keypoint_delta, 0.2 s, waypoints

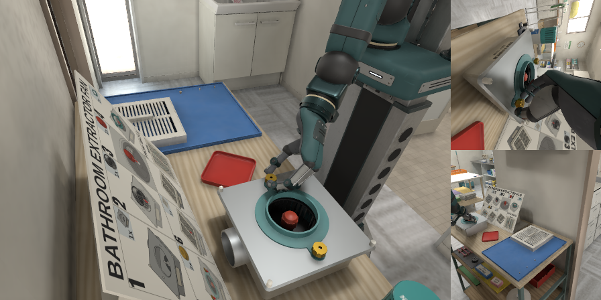R 115 392 397, -66 75 -6, 15 6 -99, 22, tips 15 28 125, 22 65 125, 4 66 125. Base. Camera 496, 3 64 77, 100 -5 0

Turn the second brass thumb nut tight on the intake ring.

R487490493529521508519519520t500503500i500496500m500494500 B501500500
